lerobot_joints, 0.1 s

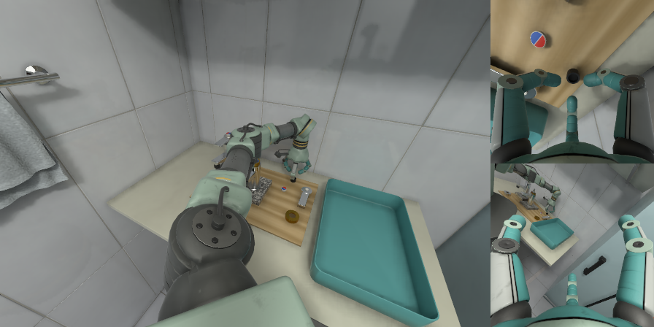R joints 17 52 44 125 -76 98 -139, 301 -285 405, 34 94 -7, 94 -33 7, 142, tips 0 -82 147, 71 41 147, -71 41 147. L joints 72 68 -72 56 -130 106 64, 459 643 52, 0 0 -100, -35 94 0, 38, tips 0 27 133, 24 -13 133, -23 -13 133. Torso joints 414. Base. Head 72 35. Camera 44 93 577, 25 77 -58, 95 -31 0
{"right_j1.pos": 17.4, "right_j2.pos": 52.3, "right_j3.pos": 44.2, "right_j4.pos": 125.3, "right_j5.pos": -76.1, "right_j6.pos": 97.8, "right_j7.pos": -138.8, "right_grip.pos": 100, "right_thumb_x.pos": 0.0, "right_thumb_y.pos": -81.8, "right_thumb_z.pos": 146.7, "right_index_x.pos": 70.7, "right_index_y.pos": 40.8, "right_index_z.pos": 146.7, "right_middle_x.pos": -70.7, "right_middle_y.pos": 40.8, "right_middle_z.pos": 146.7, "left_j1.pos": 71.8, "left_j2.pos": 67.9, "left_j3.pos": -71.6, "left_j4.pos": 55.8, "left_j5.pos": -130.3, "left_j6.pos": 106.0, "left_j7.pos": 63.7, "left_grip.pos": 27, "left_thumb_x.pos": 0.0, "left_thumb_y.pos": 27.3, "left_thumb_z.pos": 133.0, "left_index_x.pos": 23.6, "left_index_y.pos": -13.3, "left_index_z.pos": 132.7, "left_middle_x.pos": -22.9, "left_middle_y.pos": -13.4, "left_middle_z.pos": 132.7, "t1.pos": 414.5, "forward.pos": 0.0, "left.pos": 0.0, "turn_left.pos": 0.0, "pan.pos": 72.1, "tilt.pos": 35.2}

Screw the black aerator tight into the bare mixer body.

{"right_j1.pos": 17.4, "right_j2.pos": 52.3, "right_j3.pos": 44.0, "right_j4.pos": 125.3, "right_j5.pos": -76.1, "right_j6.pos": 97.7, "right_j7.pos": -138.8, "right_grip.pos": 100, "right_thumb_x.pos": 0.0, "right_thumb_y.pos": -81.8, "right_thumb_z.pos": 146.7, "right_index_x.pos": 70.7, "right_index_y.pos": 40.8, "right_index_z.pos": 146.8, "right_middle_x.pos": -70.7, "right_middle_y.pos": 40.8, "right_middle_z.pos": 146.8, "left_j1.pos": 71.7, "left_j2.pos": 67.9, "left_j3.pos": -71.5, "left_j4.pos": 55.7, "left_j5.pos": -130.2, "left_j6.pos": 105.8, "left_j7.pos": 63.6, "left_grip.pos": 27, "left_thumb_x.pos": 0.0, "left_thumb_y.pos": 27.2, "left_thumb_z.pos": 133.0, "left_index_x.pos": 23.8, "left_index_y.pos": -13.5, "left_index_z.pos": 132.8, "left_middle_x.pos": -23.1, "left_middle_y.pos": -13.4, "left_middle_z.pos": 132.8, "t1.pos": 414.5, "forward.pos": 0.1, "left.pos": -0.1, "turn_left.pos": 0.0, "pan.pos": 72.1, "tilt.pos": 35.2}
